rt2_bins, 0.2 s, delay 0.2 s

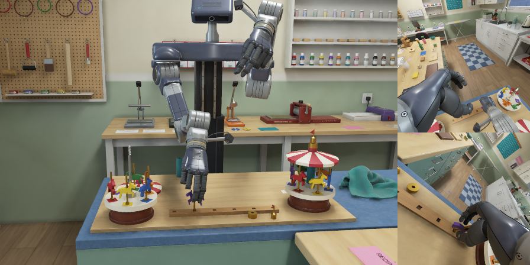R 698 -129 70, 5 -14 -99, 100 -1 5, 23, tips 15 28 125, 23 66 125, 6 66 126, -10 40 66, -21 39 60. L 666 -5 434, 0 -50 -87, -100 0 0, 47, tips 15 -16 125, 24 -78 125, 7 -78 125, -10 -41 66, -21 -39 60. Base. Camera 1675 -220 470, -97 10 -21, 10 100 1

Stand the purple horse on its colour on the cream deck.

0 128 128 128 128 128 128 222 128 132 128 128 124 128 128 123 128 128 128 128 128 128 128 128 128 128 128 128 128 130 128 128 128 128 128 128 128 128 128 128 128 128 128 128 128 128 128 128
